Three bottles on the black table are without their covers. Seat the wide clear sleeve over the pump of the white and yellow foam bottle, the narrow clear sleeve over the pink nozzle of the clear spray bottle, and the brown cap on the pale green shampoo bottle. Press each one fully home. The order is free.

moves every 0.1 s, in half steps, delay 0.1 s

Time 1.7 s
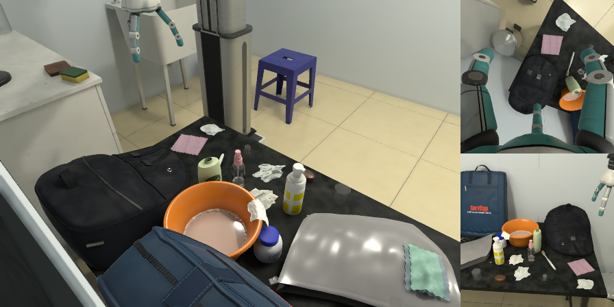C540 R443563445500600500575500434142t500418647i571541647m429541647e443502471

hold
R515500496t500504500i497498500m503498500
R537500489t500507500i494497500m506497500
R565500480t500510500i492495500m508495500
R588500473t500510500i491495500m509495500
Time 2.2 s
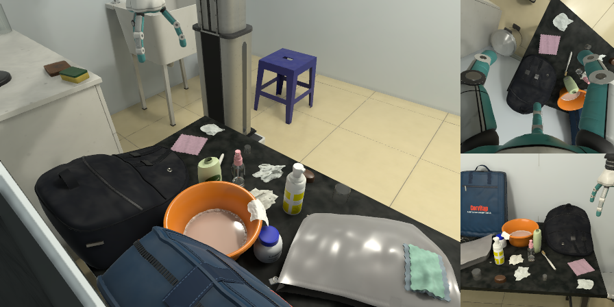C540 R448563444500600500575500434136t500424647i566538647m434538647e446502470

R601500470t500508500i491495500m509495500
R606500471t500506500i491495500m509495500
R606500471t500505500i491495500m509495500
R605500469t500506500i491495500m509495500
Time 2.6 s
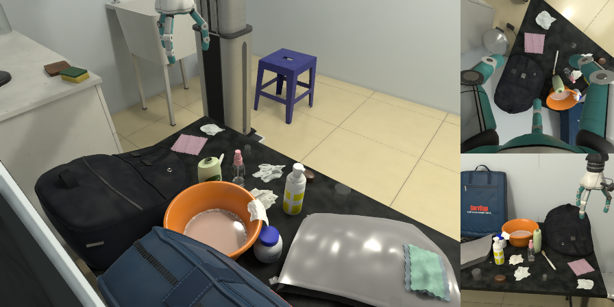C540 R468563438500600500575500434111t500435647i554532647m446532647e462502464

R605500466t500507500i491495500m509495500
R607500468t500508500i491494500m509494500
R605500469t500508500i490494500m510494500
R605500469t500508500i490494500m510494500
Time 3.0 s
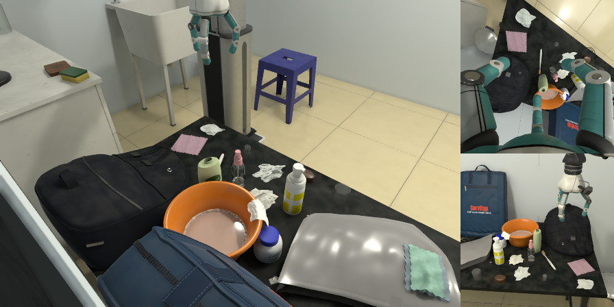C540 R490563432500600500575500434088t500444647i544525647m456525647e480502457

R593500473t500508500i490495500m510495500
R577500478t500508500i490495500m510495500
R547500486t500508500i490494500m510494500
R521500494t500509499i490494499m510494499
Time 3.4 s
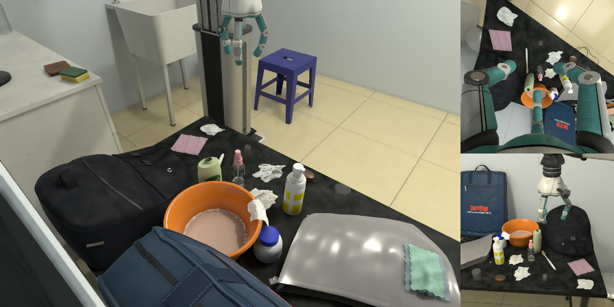C540 R507563427500600500575500434063t500454647i532519647m468519647e497502451

Rt500510499i495497499m505497499
Rt500511500i495497500m505497500
Rt500511500
Rt500505500i499499500m501499500
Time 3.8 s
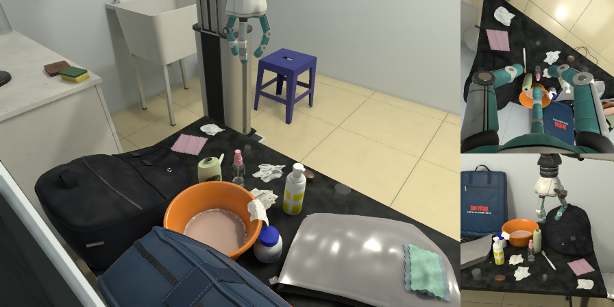C540 R509563426500600500575500434043t500467647i524514647m476514647e499502450

Rt500507498i488493496m512493496
Rt500501500i499499500m501499500
Rt500503501
R500508500t500505499i496498498m504498498e500508500
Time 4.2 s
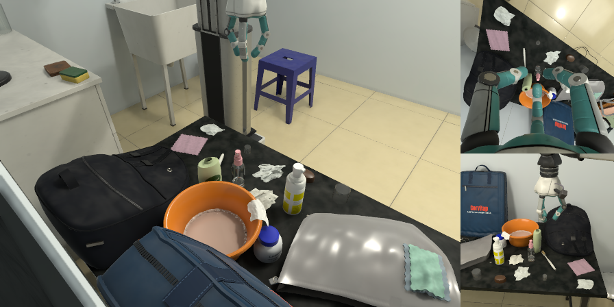C540 R509563426500600500575500434030t500473646i518510646m482510646e499502450

R500516500t500502500i502501500m498501500e502518499
R500528500e500528500
R500536500e500536500
R500544500e500544500
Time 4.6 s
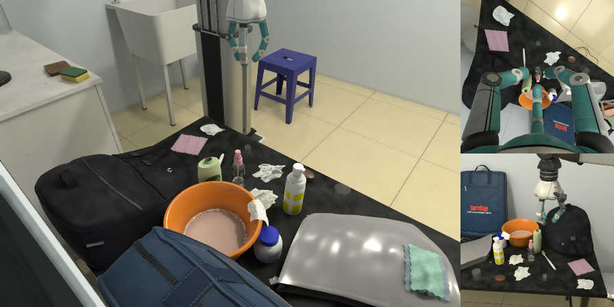C540 R509567426500600500575500434031t500475646i520511646m480511646e499504450

R500552500m499501501e500546500
R500560500e500548500
R500560500e500548500
R500560500e500548500
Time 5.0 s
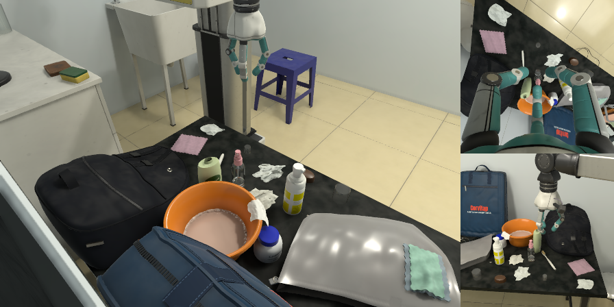C540 R509576426500600500575500434033t500475646i521512646m478513647e499514450

R500562500e500548500
R500562500e500548500
R500560500e500548500
R498560501e500548500
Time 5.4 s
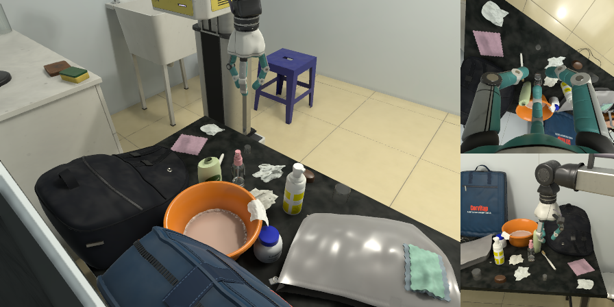C540 R509586426500600500575500434033t500475646i521512646m478513647e499524450

R498560501e500548500
R500560500e500548500
R500560500e502548499
R500560500e500548500
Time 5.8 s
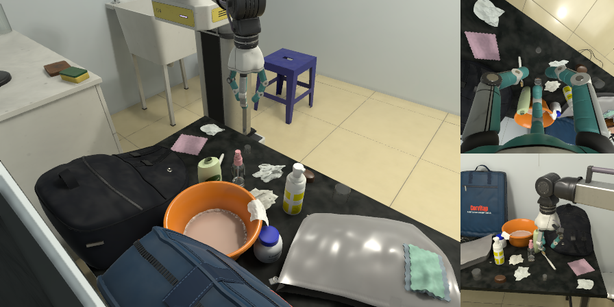C540 R509596426500600500575500434033t500475646i521512646m478513647e499534450

R500560500e500548500
R500562500e500548500
R500560500e500548500
R500562500e500548500
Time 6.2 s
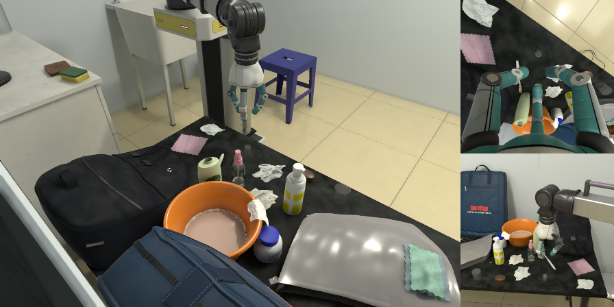C540 R509606426500600500575500434033t500475646i521512646m478513647e499544450

R500562500e500548500
R500560500e500548500
R500560500e500548500
R500562500e500548500
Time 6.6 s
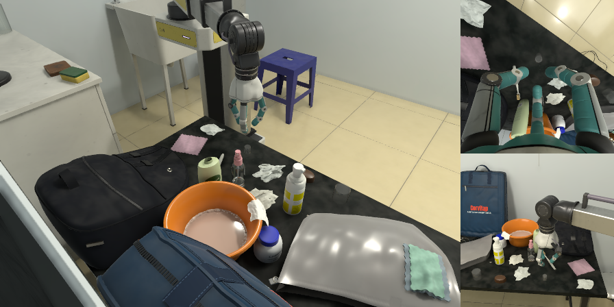C540 R509616426500600500575500434033t500475646i521512646m478513647e499554450

R500562500e500548500
R498558501e500548500
R498550501e500548500
R500540500e500540500
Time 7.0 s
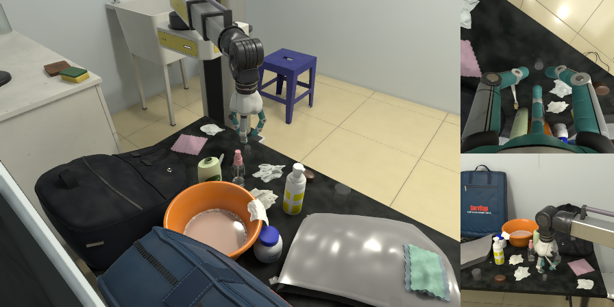C540 R509626426500600500575500434033t500475646i521512646m478513647e499564450

R500524500e502524499
R500508500
hold
hold
hold
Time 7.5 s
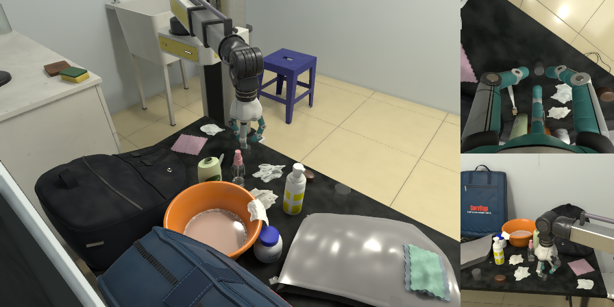C540 R509631426500600500575500434033t500475646i521512646m478513647e499569450

R504500502
R508500501
hold
hold
hold
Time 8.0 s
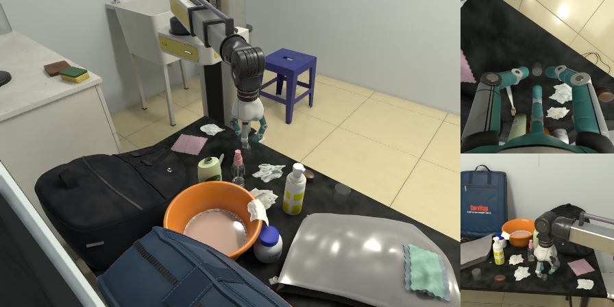C540 R510631427500600500575500434033t500475646i521512646m478513647e500569450

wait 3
R500506500
R500518500e500518500
R500534500e500534500
R500540500e500540500
R500532500e500532500
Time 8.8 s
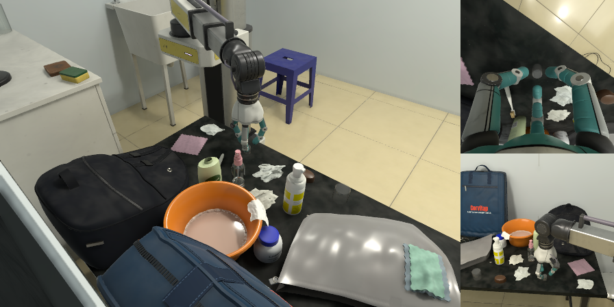C540 R510634427500600500575500434033t500475646i521512646m478513647e500572450

hold
hold
hold
hold
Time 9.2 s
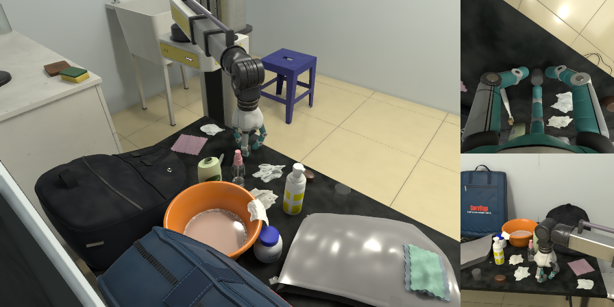C540 R510638427500600500575500434033t500475646i521512646m478513647e500577450

Rm501499500
Rt500503501i498499501m504498500
Rt500506501i495497501m507496500
Rt500509500i492495500m505497500
Ri495497500m505497500
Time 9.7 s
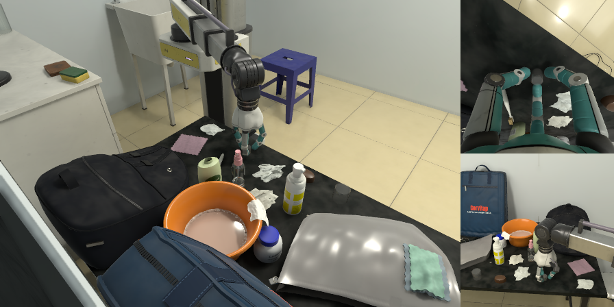C540 R510638427500600500575500434025t500479647i518510647m483510647e500576450

Rt500502499i498499499m502499499
Rt500505497i493496496m508495496
Rt500511495i485492492m515491492
Rt500516492i480489488m520489488
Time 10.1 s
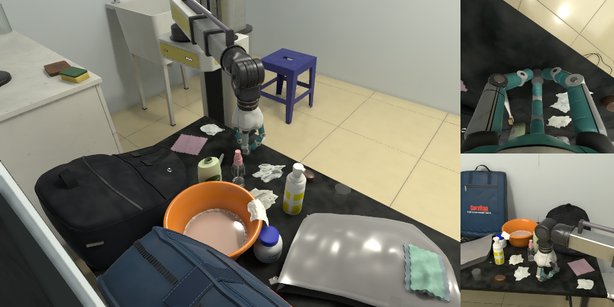C540 R510638427500600500575500434017t500484646i515508646m486508646e500576450

hold
Ri482489489
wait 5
R500498500
R500488500e500488500
R498474501t500514493i483488489m520490488e500474500
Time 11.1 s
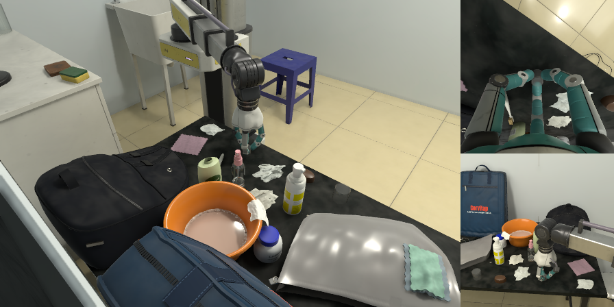C540 R510638426500600500575500434015t500485646i513508646m486508646e500576450

R498458501e500462500
R500446500e500454500
R500438500e502450499
R501438502e500452500
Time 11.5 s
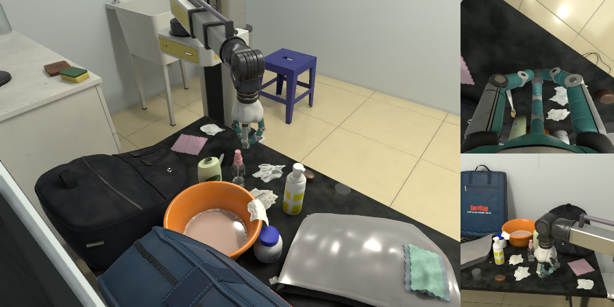C540 R510631427500600500575500434015t500485646i514508646m486508646e500569450

R500438500e500452500
R500438500e502452499
R500440500e500452500
R500438500e500452500
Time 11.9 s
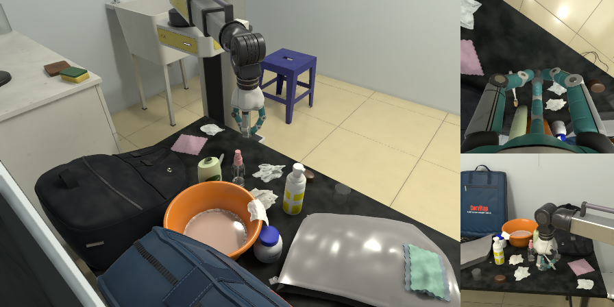C540 R510621427500600500575500434015t500485646i514508646m486508646e500559450

R500440500e500452500
R500440500e500452500
R498442501e500452500
R500448500e500452500
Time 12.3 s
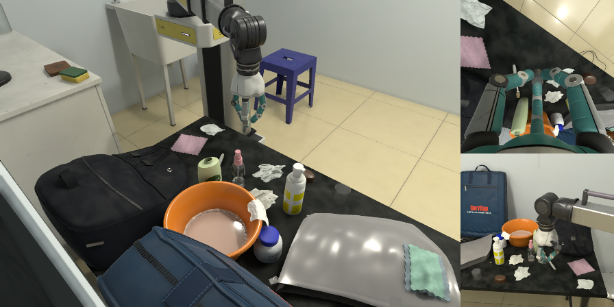C540 R510611427500600500575500434015t500485646i514508646m486508646e500549450

R500462500e500462500
hold
hold
hold
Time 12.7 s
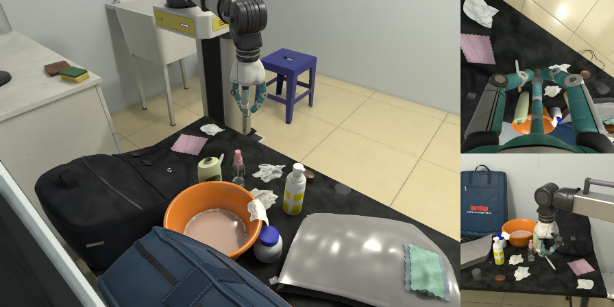C540 R510603427500600500575500434015t500485646i514508646m486508646e500542450

R495500481500498500500
R489500460500494500500
R485500435500492500500
R483500422500488500500
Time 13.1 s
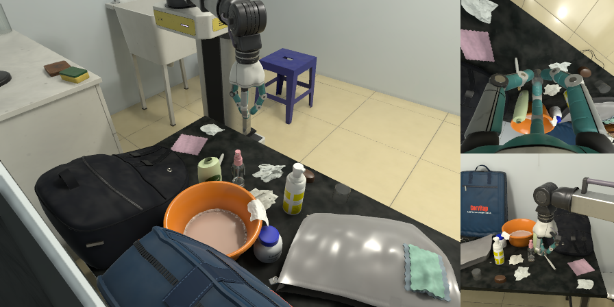C540 R509604423500600500576500435015t500485646i514508646m486508646e499542447

R481500413500488500500
R481500411500488500500
R481500411500488500500
R481500413498488501500
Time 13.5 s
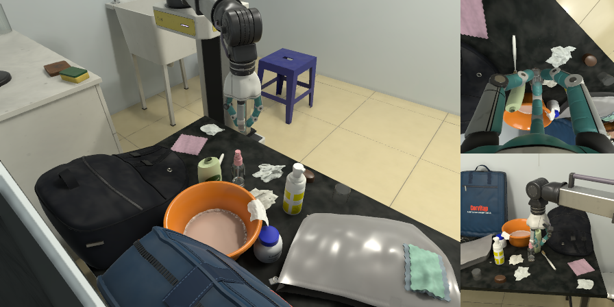C540 R505604407500600500581500441015t500485646i514508646m487508646e497542431

R485500428498490501500
R487500447498492501500
R492498471500496500500
hold
